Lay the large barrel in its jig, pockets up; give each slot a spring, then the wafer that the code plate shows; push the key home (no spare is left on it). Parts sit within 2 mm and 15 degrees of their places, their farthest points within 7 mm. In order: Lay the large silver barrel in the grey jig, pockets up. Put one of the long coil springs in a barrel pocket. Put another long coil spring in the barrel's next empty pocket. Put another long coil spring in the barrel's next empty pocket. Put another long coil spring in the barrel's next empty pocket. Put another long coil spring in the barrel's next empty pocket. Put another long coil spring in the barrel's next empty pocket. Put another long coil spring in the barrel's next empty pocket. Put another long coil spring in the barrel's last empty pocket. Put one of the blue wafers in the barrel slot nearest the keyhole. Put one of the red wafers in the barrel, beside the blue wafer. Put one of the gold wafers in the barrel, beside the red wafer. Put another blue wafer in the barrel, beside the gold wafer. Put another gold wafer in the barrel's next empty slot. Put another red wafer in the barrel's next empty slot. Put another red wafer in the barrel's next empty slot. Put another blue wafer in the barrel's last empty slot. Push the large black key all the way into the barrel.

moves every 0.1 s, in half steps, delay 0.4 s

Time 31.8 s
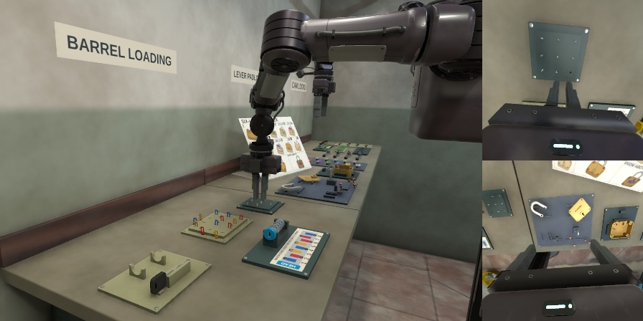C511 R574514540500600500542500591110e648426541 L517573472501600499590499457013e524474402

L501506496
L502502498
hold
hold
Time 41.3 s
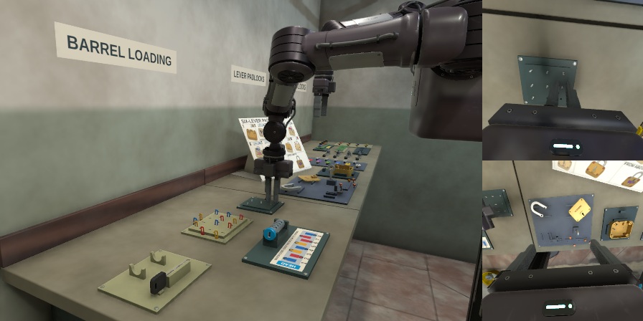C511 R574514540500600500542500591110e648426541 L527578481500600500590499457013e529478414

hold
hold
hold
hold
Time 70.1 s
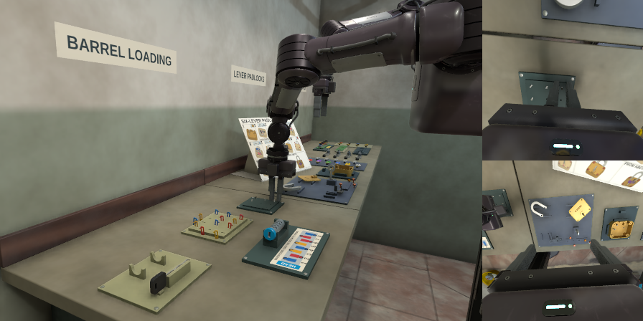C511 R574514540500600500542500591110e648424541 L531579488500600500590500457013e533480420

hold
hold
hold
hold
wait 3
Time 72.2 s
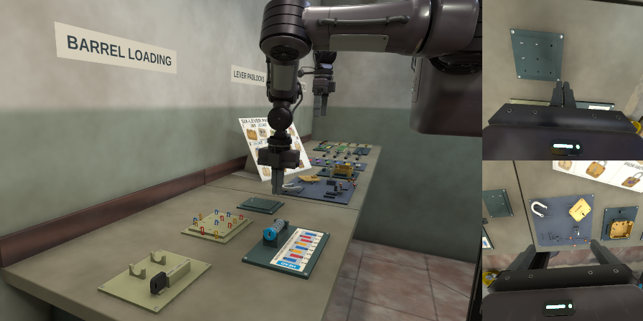C511 R574514540500600500542500591110e648424541 L529567462500600500590500457002e522467392

L494492407
L495498409e517492417
L496502417
L499508437
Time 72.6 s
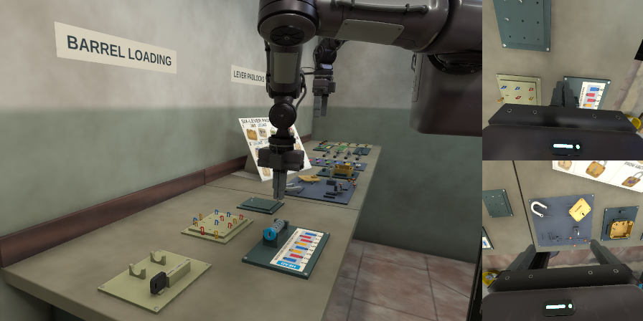C511 R574514540500600500542500591110e648424541 L528564444500600500590500457002e522465376

L501514459
L500512480
L501510494
L502506500e498512502
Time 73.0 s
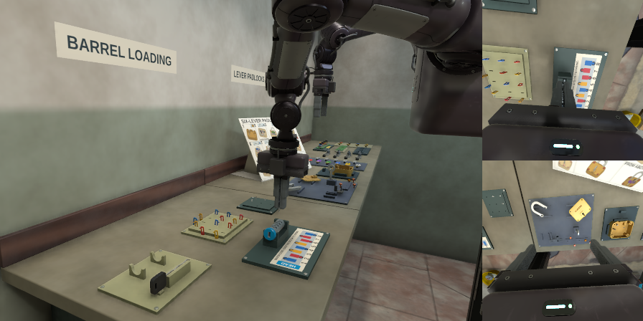C511 R574514540500600500542500591110e648424541 L527564423500600501590500457002e526464354

L502502502
L500500500
L502500498
hold
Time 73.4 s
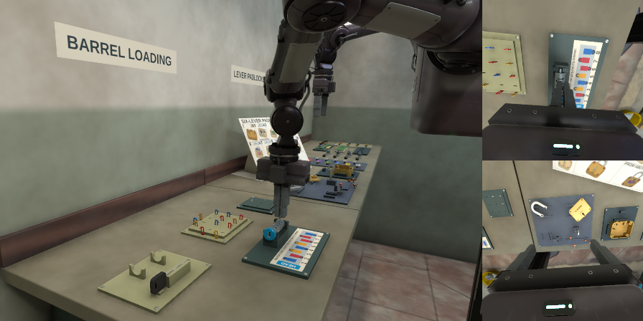C511 R574514540500600500542500591110e647424541 L527566419500600500590500457002e527466352

hold
hold
hold
L502500500
L502500502
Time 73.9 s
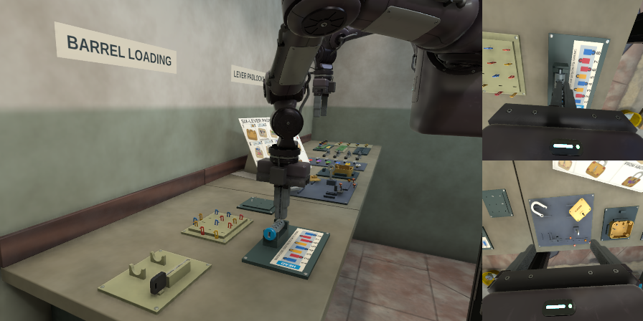C511 R574514540500600500542500591110e648424541 L527567419500600500590500457002e527467352

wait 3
L502502498
L502504498
L502506498
L500504498
L500504498
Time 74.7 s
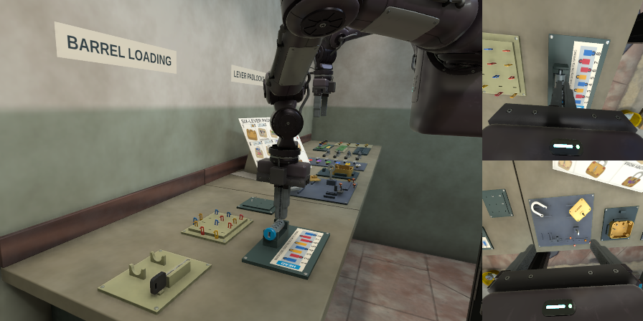C511 R574514540500600500542500591110e648424541 L527567419500600500590500457002e527467352

L502504500
L502504500
L502504498
hold
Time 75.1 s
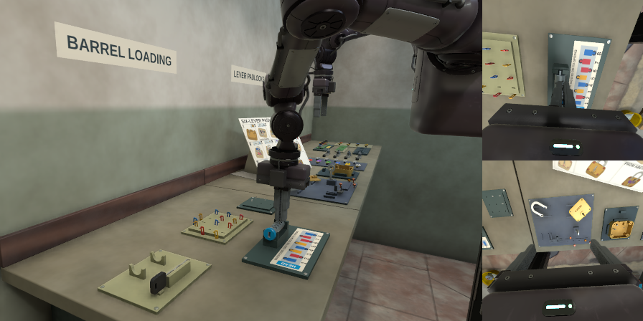C511 R574514540500600500542500591110e648424541 L527568419500600500590500457002e527468352

hold
hold
L502500500500500500511
hold
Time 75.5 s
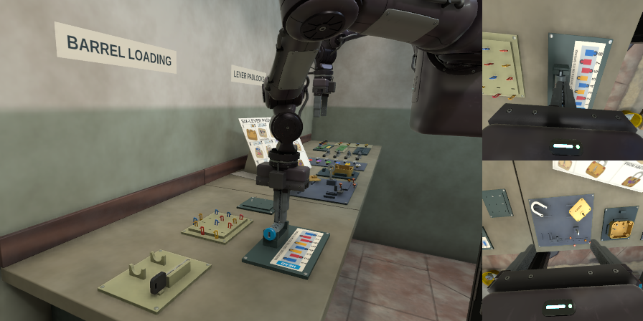C511 R574514540500600500542500591110e648424541 L527569419500600500590500457002e527468353

hold
hold
hold
hold
L502494498
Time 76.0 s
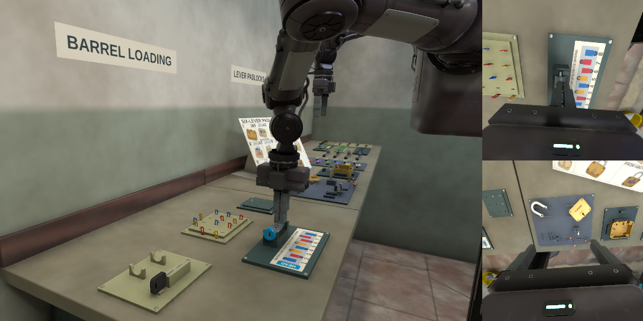C511 R574514540500600500542500591110e648424541 L527570419500600500590500457002e527468353

L502486498
L500480510
L496480529
L491486553
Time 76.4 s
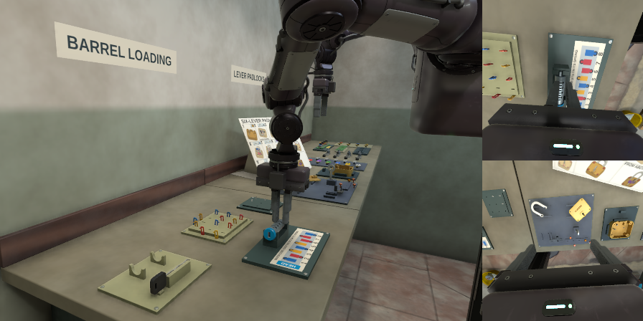C511 R574514540500600500542500591110e648424541 L527569419500600500590500457013e527468353

L485494575
L484500587
L485502591e485502593
L484504589e492500594
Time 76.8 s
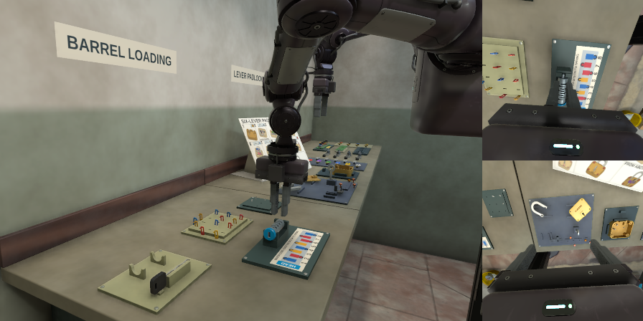C511 R574514539500600500542500591110e648424541 L526566424500600500590500457013e526467355

L482506588
L484510587
L484510587
L484512585
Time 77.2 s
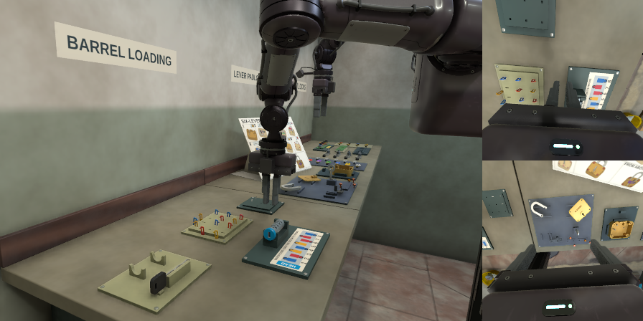C511 R574514540500600500542500591110e648424541 L521566446500600500590500457013e521467378

L482514586
L483518583
L485522581
L488524568
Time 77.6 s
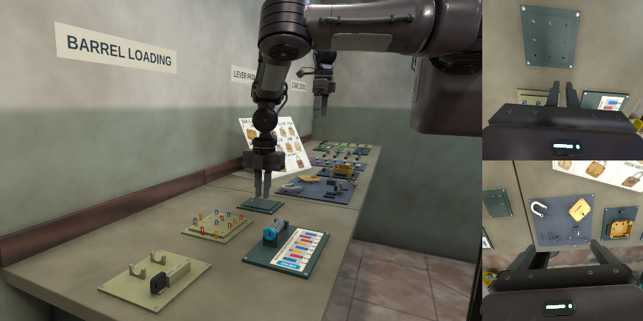C511 R574514540500600500542500591110e648424541 L517569466500600500590500457013e523470398

L490524547
L493522524
L497518505
L500512498
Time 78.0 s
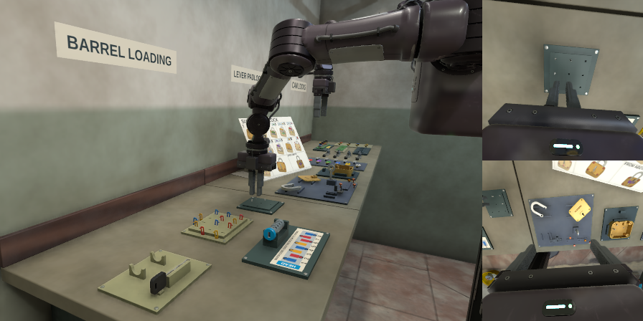C511 R574514540500600500542500591110e648424541 L514573483500600500590499457013e529475414

L501506496
L501502496
hold
hold
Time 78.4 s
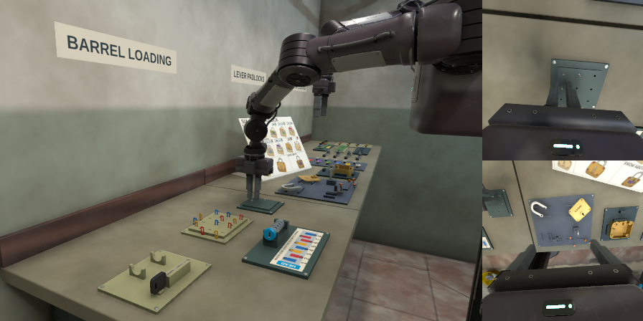C511 R574514540500600500542500591110e648424541 L513579488500600500590500457013e535479423

hold
hold
hold
hold
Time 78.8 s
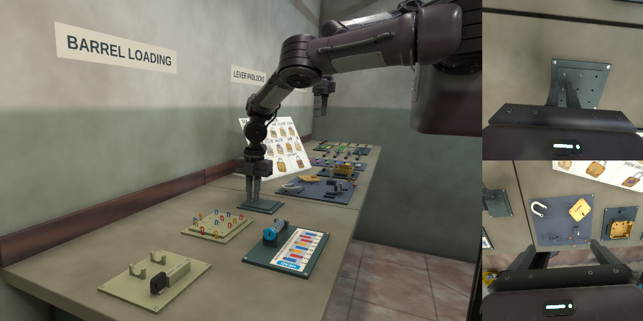C511 R574514540500600500542500591110e648424541 L513579488500600500590500457013e535480423

L503498493
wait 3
L502498498500500500487
hold
hold
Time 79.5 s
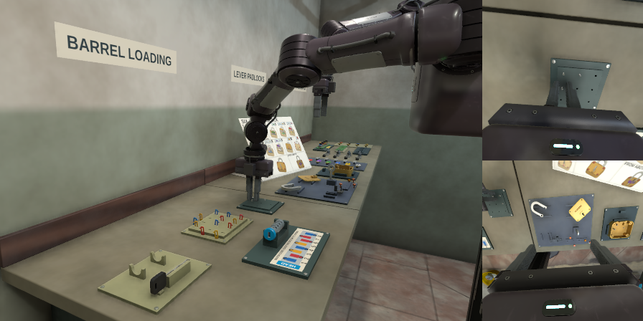C511 R574514540500600500542500591110e648424541 L513579487500600500590500457013e535480422

hold
hold
hold
hold
